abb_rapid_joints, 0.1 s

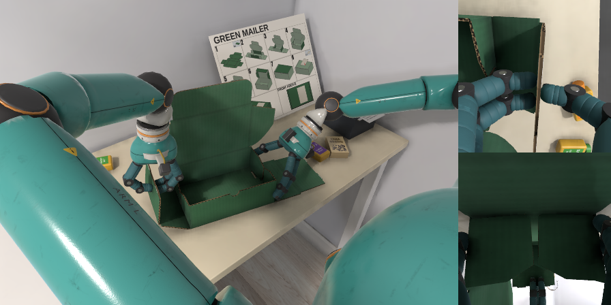R joints 68 83 -56 111 -62 39 37, 490 -165 31, 15 72 -67, -98 21 0, 126, tips 0 -77 144, 12 68 149, -12 76 146. L joints 136 47 -112 88 -68 70 134, 554 101 90, 3 10 -100, 27 96 10, 2, tips 0 14 128, 12 -6 131, -12 -6 131. Torso joints 384. Base. Camera 62 297 617, 60 -49 -64, -62 -78 2
T_ROB_R: MoveAbsJ [68.4,82.7,-55.7,111.3,-61.9,39.4,37.0], vmax, fine, tool0;
T_ROB_R: g_MoveTo 126.1;
T_ROB_R: Set_thumb [0.0,-77.1,144.0];
T_ROB_R: Set_index [11.5,68.3,148.7];
T_ROB_R: Set_middle [-11.5,75.9,145.6];
T_ROB_L: MoveAbsJ [136.0,46.7,-112.1,88.0,-67.5,70.3,134.2], vmax, fine, tool0;
T_ROB_L: g_MoveTo 2.1;
T_ROB_L: Set_thumb [0.0,13.6,128.5];
T_ROB_L: Set_index [11.5,-5.7,130.8];
T_ROB_L: Set_middle [-11.5,-5.5,131.1];
Set_torso [384.2];
Set_base [0.0,0.0,0.0];

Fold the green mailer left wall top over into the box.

T_ROB_R: MoveAbsJ [68.4,82.7,-55.8,111.2,-61.9,39.4,37.1], vmax, fine, tool0;
T_ROB_R: g_MoveTo 117.0;
T_ROB_R: Set_thumb [0.0,-72.5,145.8];
T_ROB_R: Set_index [11.5,68.2,148.8];
T_ROB_R: Set_middle [-11.5,68.8,148.1];
T_ROB_L: MoveAbsJ [133.1,52.1,-109.6,87.8,-64.7,68.1,128.4], vmax, fine, tool0;
T_ROB_L: g_MoveTo 17.3;
T_ROB_L: Set_thumb [0.0,23.1,129.5];
T_ROB_L: Set_index [11.5,-17.3,130.8];
T_ROB_L: Set_middle [-11.5,-17.2,131.1];
Set_base [-0.1,-0.1,0.0];
